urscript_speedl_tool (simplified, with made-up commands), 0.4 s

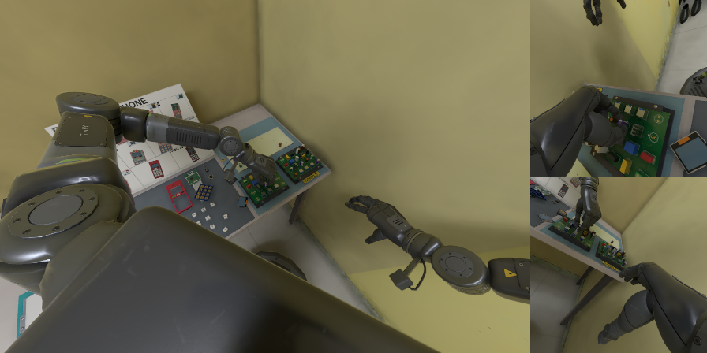R 279 519 167, -12 95 27, -37 -30 88, 96, tips 15 -12 123, 21 106 124, 4 106 125, -13 107 122, -28 104 102. L -3 580 338, 1 100 1, -99 1 15, 0, tips 15 -37 124, 16 -59 125, 7 -45 63, -10 -42 56, -22 -42 51. Base. Head 26 57. Camera 1425, 0 85 53, 100 0 0

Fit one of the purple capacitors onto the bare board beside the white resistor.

right: speedl(in_tool([0.000, 0.000, 0.000, 0.00, 0.00, 0.00]), a=5)
right: rq_move(0)
right: set_thumb([0.000, 0.000, 0.000])
right: set_index([0.000, 0.000, 0.000])
right: set_middle([0.000, 0.000, 0.000])
right: set_ring([0.000, 0.000, 0.000])
right: set_little([0.000, 0.000, 0.000])
left: speedl(in_tool([0.001, 0.000, 0.015, 0.00, 0.00, 0.00]), a=5)
left: rq_move(253)
left: set_thumb([0.000, 0.000, 0.000])
left: set_index([0.000, 0.000, 0.000])
left: set_middle([0.000, 0.000, 0.000])
left: set_ring([0.000, 0.000, 0.000])
left: set_little([0.000, 0.000, 0.000])
set_base([0.000, 0.000, 0.000])
set_head([0.00, 0.00])
